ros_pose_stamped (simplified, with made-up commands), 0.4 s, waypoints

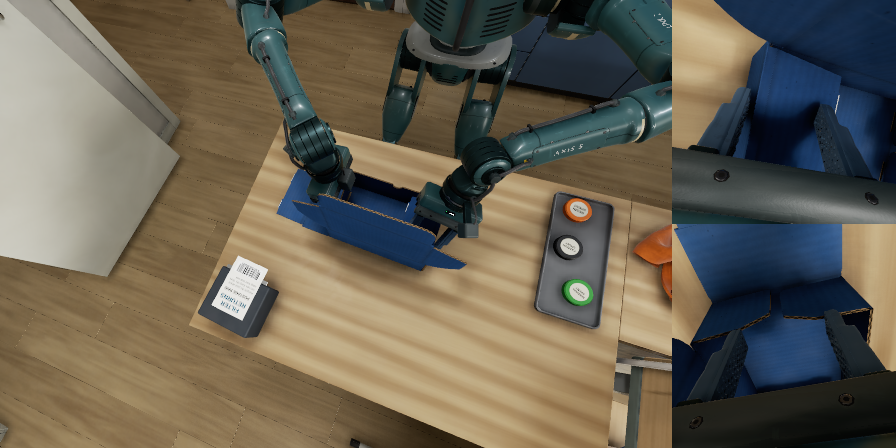R 549 -148 941, -1 14 -99, -100 4 2, 67. L 590 46 934, 46 -23 -86, -6 -97 22, 56. Base. Camera 795 -3 1583, -27 -20 -94, -32 94 -11
right_pose: {position: {x: 0.5487, y: -0.1481, z: 0.9413}, orientation: {x: -0.690, y: 0.720, z: 0.053, w: 0.044}}
right_gripper: {position: 0.0666}
left_pose: {position: {x: 0.5897, y: 0.0458, z: 0.9344}, orientation: {x: 0.964, y: -0.004, z: 0.238, w: 0.116}}
left_gripper: {position: 0.0555}
base: {forward: 0.0000, left: 0.0000, turn_left: 0.000}

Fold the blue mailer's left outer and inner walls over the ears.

right_pose: {position: {x: 0.5475, y: -0.1498, z: 0.9276}, orientation: {x: -0.691, y: 0.720, z: 0.055, w: 0.038}}
right_gripper: {position: 0.0673}
left_pose: {position: {x: 0.5905, y: 0.0490, z: 0.8991}, orientation: {x: 0.970, y: -0.030, z: 0.240, w: 0.006}}
left_gripper: {position: 0.0373}
base: {forward: 0.0000, left: 0.0001, turn_left: 0.000}
